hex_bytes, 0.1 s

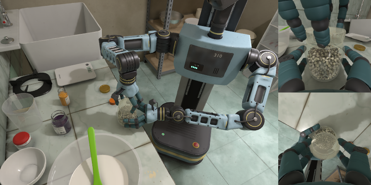R -25 595 532, 0 100 0, -84 0 54, 60, tips 19 -38 131, 19 39 131, -19 39 131, -19 -38 131. L -22 660 532, -99 12 7, 7 0 100, 90, tips 19 53 131, 19 -54 131, -19 -54 131, -19 54 131. Camera 731, 3 70 71, 100 -4 0

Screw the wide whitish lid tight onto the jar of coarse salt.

8008008008008008009778008008008008008008008008008008008008008008008008008004338007EF80080080F8008008108008007E8800
